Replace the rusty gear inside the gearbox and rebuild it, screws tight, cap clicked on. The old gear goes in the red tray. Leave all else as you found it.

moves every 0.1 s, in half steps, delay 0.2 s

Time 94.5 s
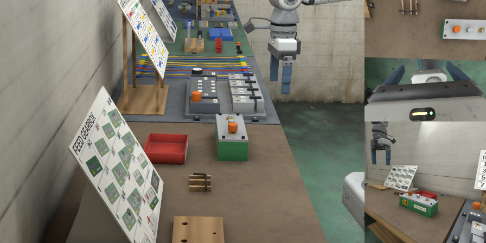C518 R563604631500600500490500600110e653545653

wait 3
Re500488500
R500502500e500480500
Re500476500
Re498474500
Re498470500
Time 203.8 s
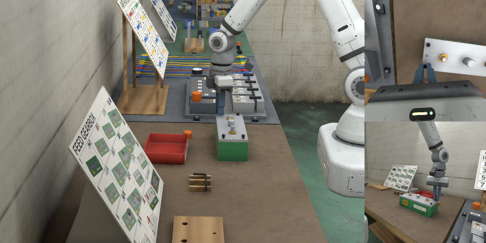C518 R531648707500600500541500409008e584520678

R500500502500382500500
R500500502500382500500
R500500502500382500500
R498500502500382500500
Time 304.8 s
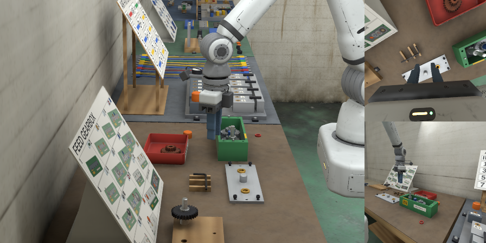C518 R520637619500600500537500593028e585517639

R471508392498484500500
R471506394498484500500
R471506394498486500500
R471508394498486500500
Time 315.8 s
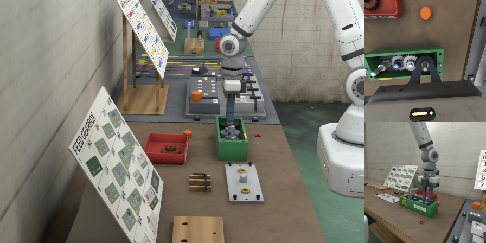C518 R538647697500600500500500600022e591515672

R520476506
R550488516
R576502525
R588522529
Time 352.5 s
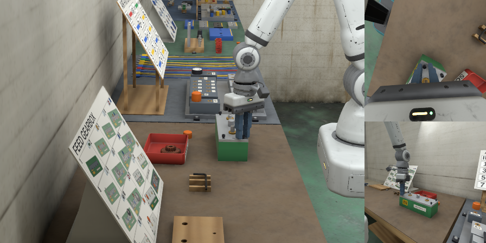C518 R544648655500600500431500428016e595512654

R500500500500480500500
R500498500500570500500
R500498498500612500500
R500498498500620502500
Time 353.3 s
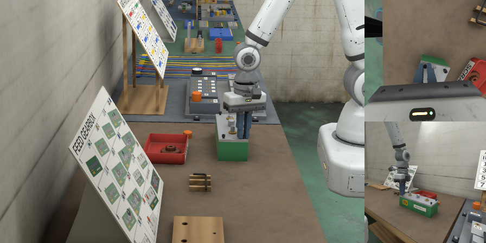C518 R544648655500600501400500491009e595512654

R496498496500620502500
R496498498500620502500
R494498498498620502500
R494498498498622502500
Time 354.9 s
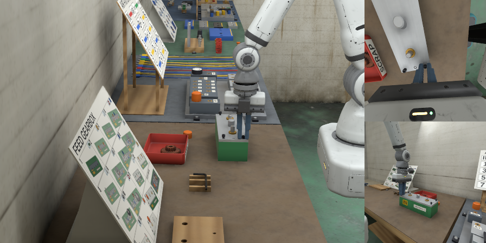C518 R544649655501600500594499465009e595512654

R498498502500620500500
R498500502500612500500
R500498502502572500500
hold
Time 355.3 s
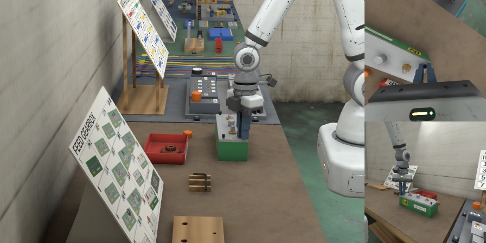C518 R544649655500600499533499406009e594512655

hold
hold
R500498500500450500510
R500498500500400500507
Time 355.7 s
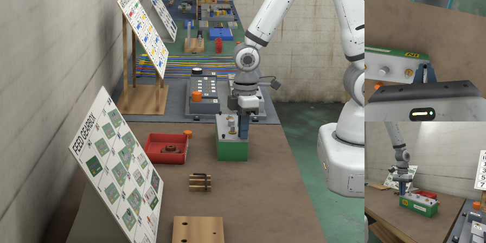C518 R544649655500600500523500403009e594512654

R500498502500384500500
R500500500500382500500
R500500500500382500500
R500500500500382500500
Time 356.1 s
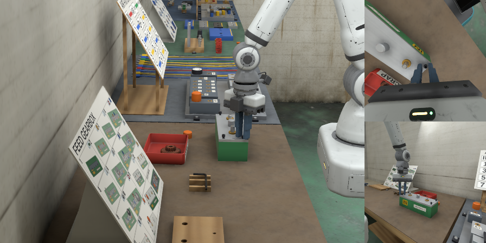C518 R544648655500600500586500449016e595512654

R500500500500382500500
R500500500500380500500
R500500500500380500500
R500500500500382500500
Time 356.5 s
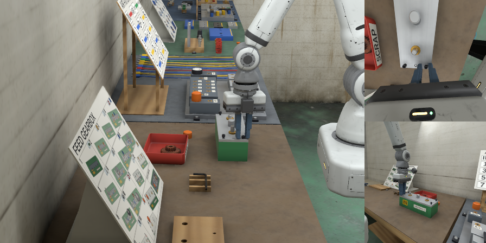C518 R544648655500600500593500536016e595512654

R500500500500382500500
R500500500500382500500
R502500500500382500500
R502500500500382500500
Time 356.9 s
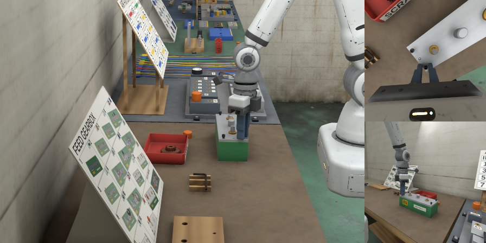C518 R544648655500600500531500595016e595512654

R500500500500380500500
R500500500502380500500
R500500500502382500500
R500498500500382500500
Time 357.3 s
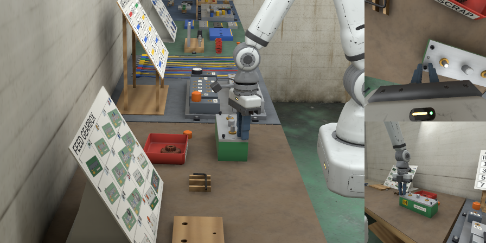C518 R544649655500600500444500583016e595512654

R500498500500382500500
R500500500500382500500
R500500500500380500500
R500500502500380500500
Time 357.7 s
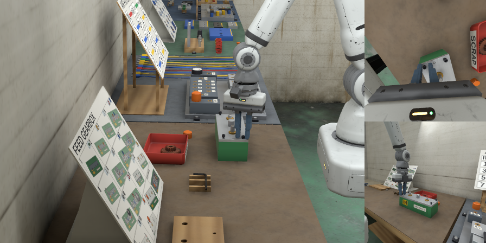C518 R544648655500600500400500509016e595512654

R500500500500382500500
R500500500500382500500
R500500500500382500500
R500498500500398500484
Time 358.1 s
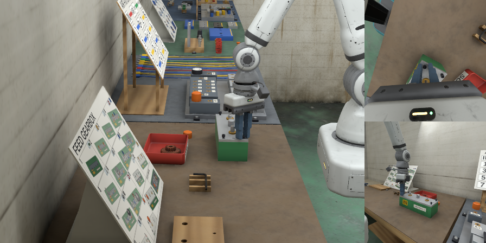C518 R544649655500600500431500428016e594512654

R500498500500480500500
R500500500500570500500
R500500498500612500500
R500500498500620500500
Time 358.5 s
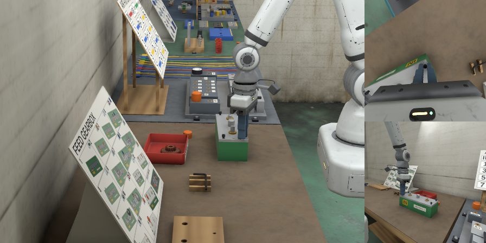C518 R544648655500600500444500417008e595512655

R500500498500620502500
R498500498500620502500
R498500496500620500500
R496500496498620500500
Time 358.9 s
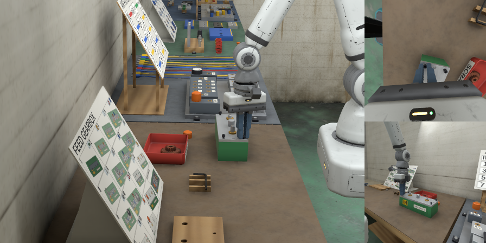C518 R544648655500600500400500491008e595512654

R496500496498620502500
R496500496500622502500
R494500498500622502500
R494500498500620502500
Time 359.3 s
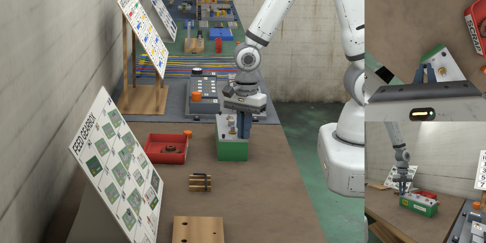C518 R544648655501600501431500572008e595512654

R494500498500620502500
R494500500500620502500
R492500500500620502500
R494500500500620502500
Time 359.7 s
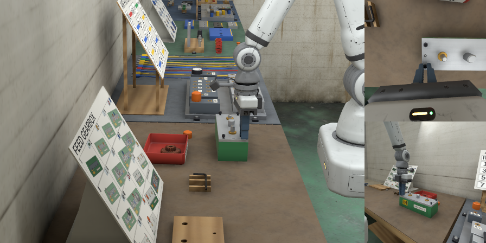C518 R545649655501600500513500599008e595512654

R494500502500620502500
R494500502500620502500
R494500502502620502500
R494500504502620502500
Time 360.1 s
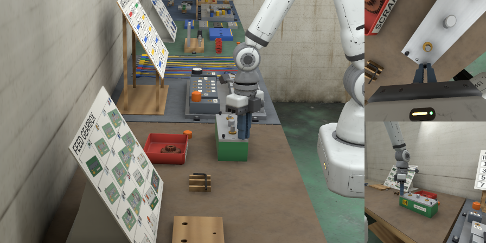C518 R544649655501600499586499552008e594512655

R496500504502622502500
R496500504502622502500
R498500504502620502500
R498500504500620500500
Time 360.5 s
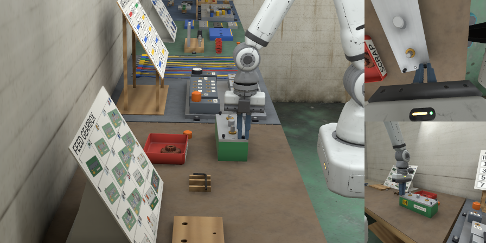C518 R544649655501600500594499465008e594512654

R498500504500620500500
R500500502502612500500
R500500502502570500500
R500500502500526500500
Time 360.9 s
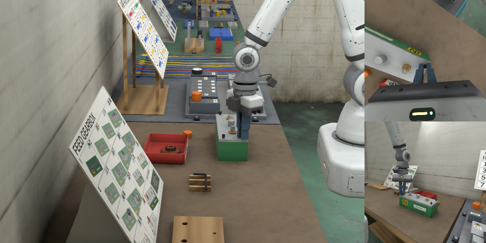C518 R544649655500600500533500406008e594512654

hold
hold
R500500500500450500510
R500500500500400500508
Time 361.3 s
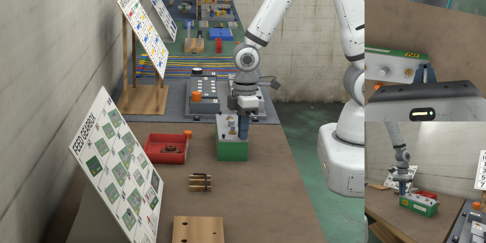C518 R544649655500600500522499402008e594512655

R500500502500382500500
R500500500500380500500
R500500500500380502500
R500500500500382502500
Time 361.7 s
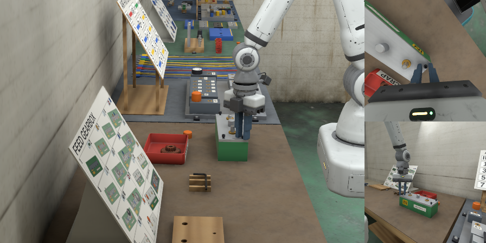C518 R544649655501600500586499449016e594512654

R500500500500382500500
R500500500500382500500
R500500500500382500500
R502498500500382500500
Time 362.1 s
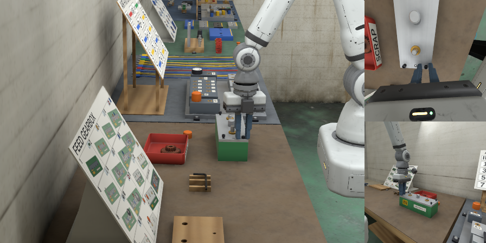C518 R544649655500600500593500536016e594512655

R500498500502380500500
R500500500502380500500
R500500500500382500500
R500500500500382500500
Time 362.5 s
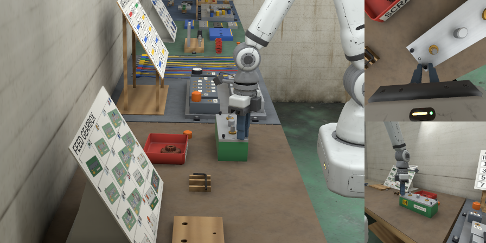C518 R544649655500600500530500595016e595512654

R500500500500382500500
R500500500500382500500
R500500500500382500500
R500500500502380500500
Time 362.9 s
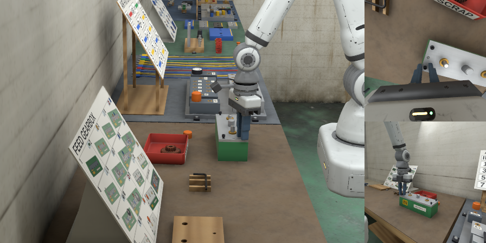C518 R544649655500600500445500583016e594512655

R500500500502380500500
R500500500500382500500
R500500500500382500500
R500498500500382500500
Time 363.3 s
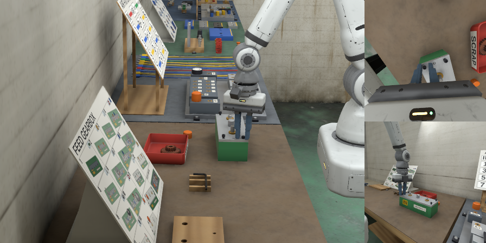C518 R544649655500600500400500509016e594512654

R500498500500382500500
R500500502500382500500
R500500500500380500500
R500500500500396500484
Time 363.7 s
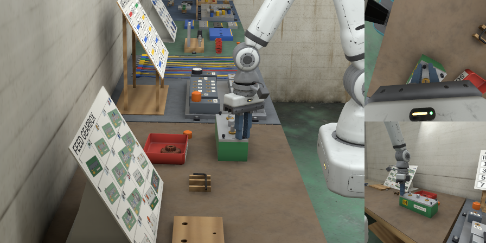C518 R544649655500600500431500428016e594512654

R500500500500480500500
R500500500500570500500
R500500500500612500500
R500500498500620502500
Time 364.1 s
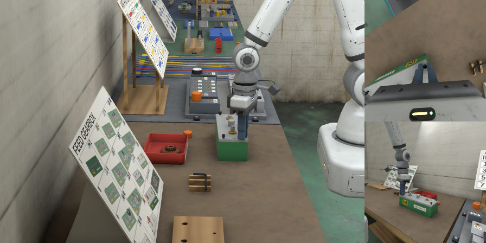C518 R544649655501600500445500417009e594512654

R500500498500620502500
R498500496500620500500
R498500496498620500500
R496500496498620500500
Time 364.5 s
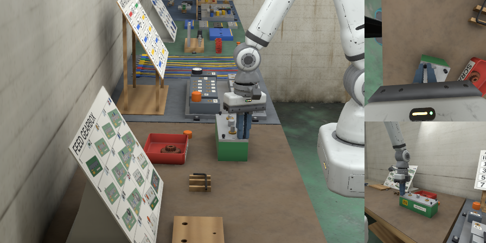C518 R544649656500600500400500491008e594512654

R496500496500620502500
R496500496500620502500
R494500496498620502500
R494500498498620502500
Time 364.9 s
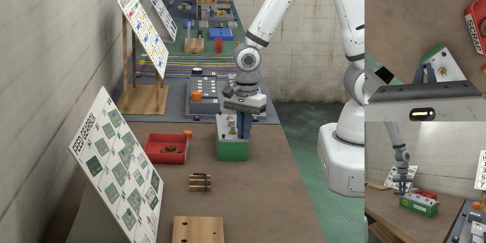C518 R544649655500600501431500573008e594512654

R494500498500620502500
R492500500500620502500
R492500500500620502500
R492500500500620502500
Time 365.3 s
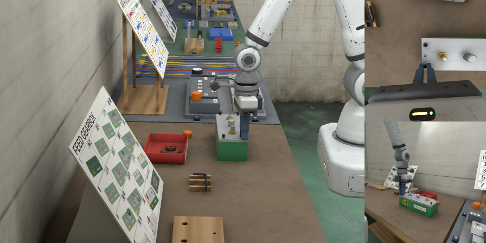C518 R545649655501600500514500599008e594512654

R494500502500620502500
R494500502500620502500
R494500502502618502500
R494500504502618502500
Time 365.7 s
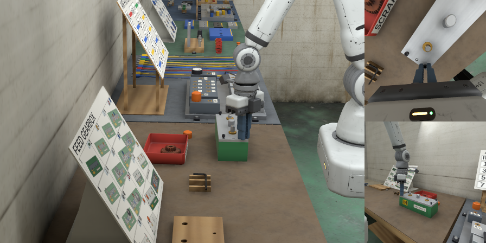C518 R544649655501600500586499551008e594512654

R496500504500620502500
R496500504500620502500
R498500504502620500500
R498500504502620500500
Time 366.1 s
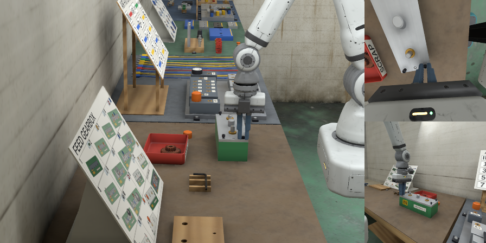C518 R544649655500600499594499465008e594512654

R498500504502620500500
R500500502500612500500
R500500502500570500500
hold
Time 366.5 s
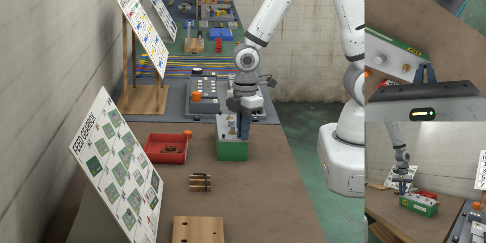C518 R544649655500600500533500406008e594512655

R500500502500504500500
hold
R500500500500492500510
R500500500500450500508
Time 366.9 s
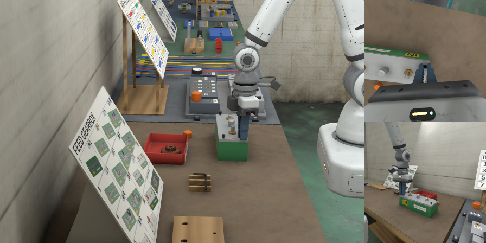C518 R544649655500600500522500403008e594512655

R500500502500406500500
R500500500500386500500
R500500500500382500500
R500500500500380500500
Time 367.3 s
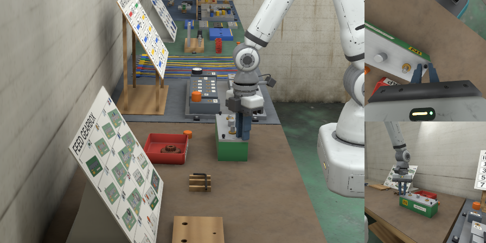C518 R544649655500600500572500431016e594512655

R500500500500380500500
R500500500500382500500
R500500500500382500500
R500500500500382500500
